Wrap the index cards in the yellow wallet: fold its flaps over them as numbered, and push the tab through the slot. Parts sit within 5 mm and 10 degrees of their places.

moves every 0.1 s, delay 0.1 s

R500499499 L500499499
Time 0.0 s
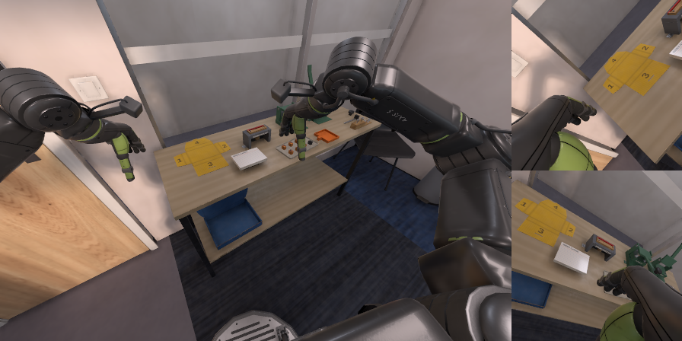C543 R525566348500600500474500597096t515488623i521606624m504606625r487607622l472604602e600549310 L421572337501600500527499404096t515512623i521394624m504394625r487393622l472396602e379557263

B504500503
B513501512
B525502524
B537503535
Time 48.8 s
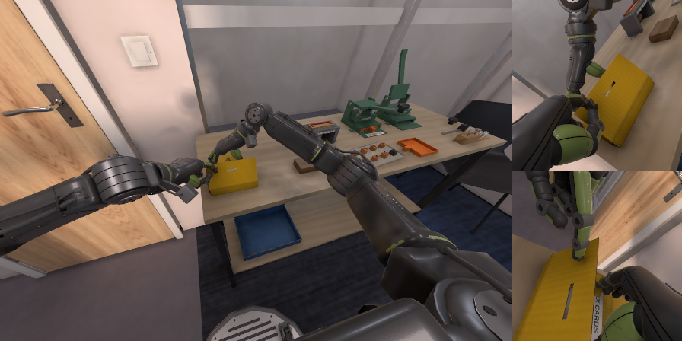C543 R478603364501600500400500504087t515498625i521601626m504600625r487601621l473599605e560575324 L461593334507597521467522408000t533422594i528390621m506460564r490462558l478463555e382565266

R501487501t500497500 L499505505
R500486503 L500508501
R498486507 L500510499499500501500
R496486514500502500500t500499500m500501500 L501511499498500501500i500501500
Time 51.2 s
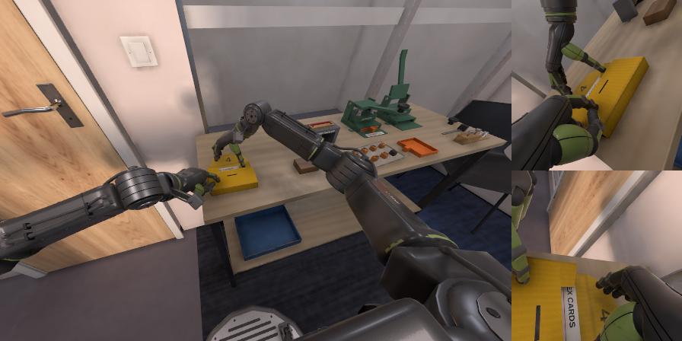C543 R477603374500600500406500535092t515493625i521601626m504600625r487601621l473599605e559573325 L460605335506598517467518407000t533422594i529391622m506460564r490462558l478463555e383570266

R505497500
R503492501
R500485504t501499499
R495478510 Li500503501
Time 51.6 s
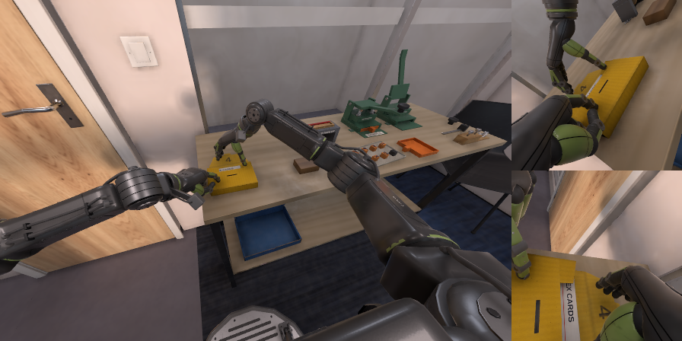C543 R478601375500600500406500535092t515493625i521601626m504600625r487601621l473599605e559572325 L460605335506598517467518407000t533422594i529391621m506460564r490462558l478463555e383570266

R492475515
R492479516 Li499503501
R495487513
R498493507t500500501
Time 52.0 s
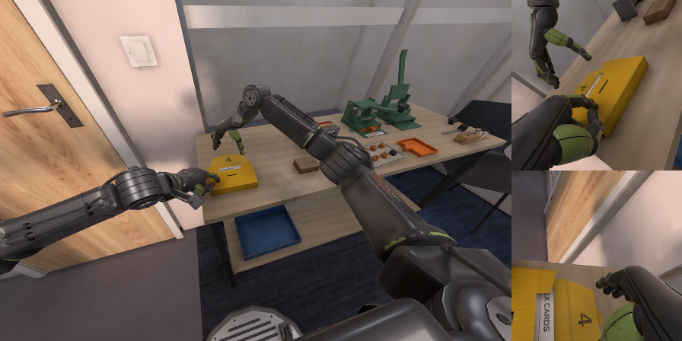C543 R476592382500600500406500535093t515493624i521601626m504600625r487601621l473599605e551565327 L460605335506598517467518407000t533422594i529391621m506460564r490462558l478463555e383570266

hold
Li499503502
hold
Li500502501
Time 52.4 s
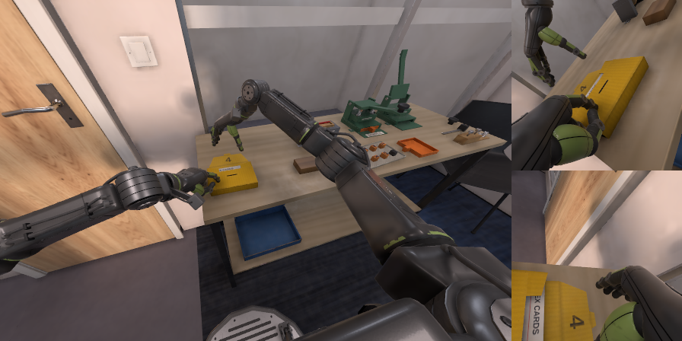C543 R475591383500600500406500535093t515493625i521601626m504600625r487601621l473599605e550564327 L460605335506598517467518407000t533422594i528391622m506460564r490462558l478463555e383570266

Rt500499500i499501500m500489500r500494501l499500500
Rt500497499i497503499m501462487r500470496l501484505
Rt500496499i495504499m502448464r501447475l505454497
Rt500496499m502460456r503449451l507442471 Li500501501
Ri497502499m502481467r505472451l504461452
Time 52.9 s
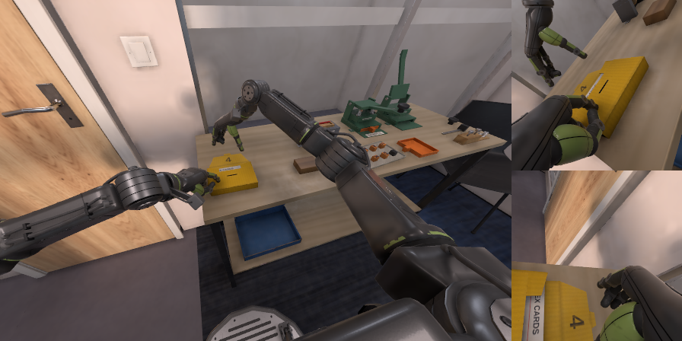C543 R475591383500600500406500535074t515490624i517604625m505553601r486556607l474564610e550565327 L460605335506598517467518407000t533422594i529391622m506460564r490462558l478463555e383570266

Rr502492474l503489459
Rm500498493l500501481 Li500501500
Rm500500495r500500496l501500495 Li500500499
R500500500500501500500t500510501i500489501l500500497
